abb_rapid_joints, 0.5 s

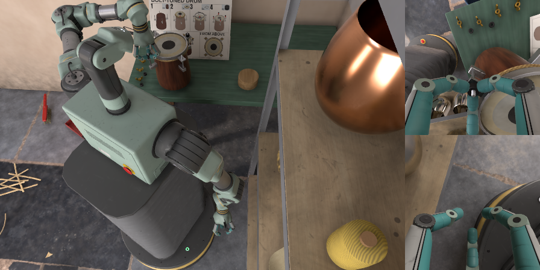R joints 17 19 -108 38 -134 47 117, 88 -314 333, -34 -25 -91, -28 95 -15, 36, tips 0 -26 146, 22 13 147, -22 13 147. L joints 92 60 -82 121 -126 120 63, 409 287 975, 0 0 -100, 75 66 0, 13, tips 0 16 132, 12 -7 131, -12 -6 132. Torso joints 338. Base. Camera -224 -478 1839, 42 33 -85, 56 -83 -4
T_ROB_R: MoveAbsJ [16.8,19.4,-108.4,38.4,-134.2,46.6,116.6], vmax, fine, tool0;
T_ROB_R: g_MoveTo 35.6;
T_ROB_R: Set_thumb [0.0,-25.7,146.4];
T_ROB_R: Set_index [22.3,12.9,146.7];
T_ROB_R: Set_middle [-22.5,12.9,146.7];
T_ROB_L: MoveAbsJ [91.8,59.6,-81.9,121.5,-125.5,120.5,62.8], vmax, fine, tool0;
T_ROB_L: g_MoveTo 13.3;
T_ROB_L: Set_thumb [0.0,16.5,131.5];
T_ROB_L: Set_index [12.3,-6.8,131.4];
T_ROB_L: Set_middle [-11.9,-6.4,131.9];
Set_torso [337.8];
Set_base [0.0,0.0,0.0];

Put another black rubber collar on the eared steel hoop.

T_ROB_R: g_MoveTo 35.8;
T_ROB_R: Set_thumb [0.0,-25.7,147.0];
T_ROB_R: Set_index [23.0,13.0,146.6];
T_ROB_R: Set_middle [-22.0,13.0,146.6];
T_ROB_L: MoveAbsJ [92.1,59.2,-82.3,121.3,-125.7,121.0,62.8], vmax, fine, tool0;
T_ROB_L: g_MoveTo 33.8;
T_ROB_L: Set_thumb [0.0,25.2,131.7];
T_ROB_L: Set_index [21.4,-12.4,131.6];
T_ROB_L: Set_middle [-22.2,-12.0,132.0];
